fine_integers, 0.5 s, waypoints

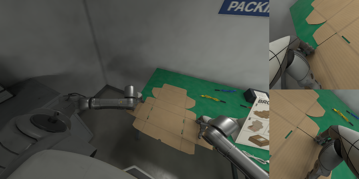R 568 -218 824, -13 0 -99, 99 0 -13, 104, tips 9 -10 133, 25 112 135, 6 112 135, -11 113 131. L 562 228 825, -12 0 -99, -99 0 12, 104, tips 9 10 133, 25 -112 135, 6 -112 135, -11 -113 131. Base. Head 27 45. Camera 127 37 1471, 63 32 -71, 45 -89 0
56802,-21800,82413,-21555,-21562,1351,10370,880,-968,13313,2479,11225,13492,633,11152,13536,-1129,11290,13129,56192,22838,82461,21606,-21555,-1374,10370,875,1007,13302,2488,-11250,13483,630,-11224,13513,-1133,-11322,13130,0,0,0,4689,7806

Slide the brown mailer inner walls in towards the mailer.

53646,-22403,83316,-21519,-21385,1532,10370,830,-977,13334,2485,11238,13488,645,10759,13664,-1124,11302,13127,53807,22745,83482,21516,-21536,-1577,10370,877,989,13310,2490,-11247,13484,591,-10980,13609,-1133,-11321,13130,-9,5,-1,4689,7806
